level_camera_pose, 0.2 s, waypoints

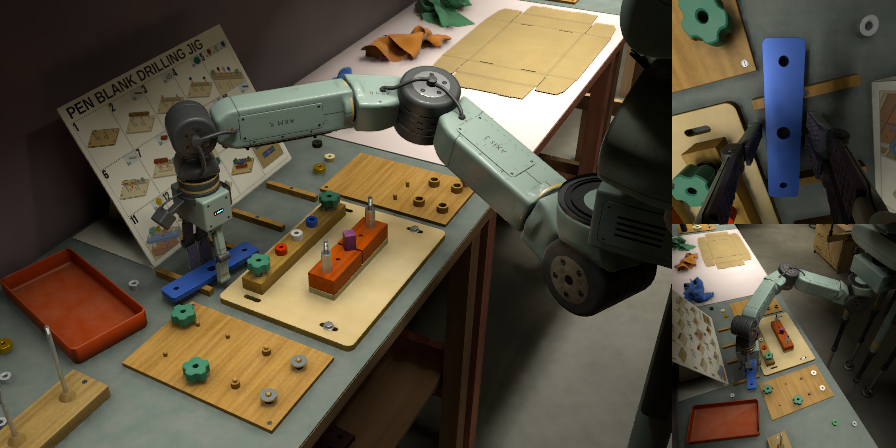R -228 788 1063, 0 100 0, -71 0 71, 48. Base. Camera 1668, -2 56 83, 100 3 0
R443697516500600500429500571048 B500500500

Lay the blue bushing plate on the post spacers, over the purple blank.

R443697516500600500429500571010
